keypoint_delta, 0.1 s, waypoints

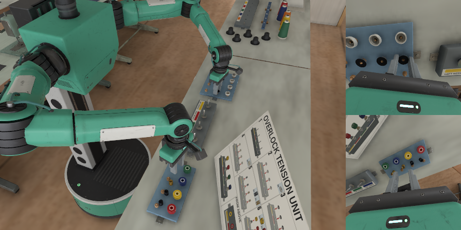R 0 687 467, 0 100 -1, -58 -1 -81, 27. L 207 818 1007, -1 100 0, -59 -1 -81, 25. Base. Camera 848, -1 70 71, 100 2 0

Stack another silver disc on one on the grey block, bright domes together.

R500500500 L493445486506501504497500494 B500500500
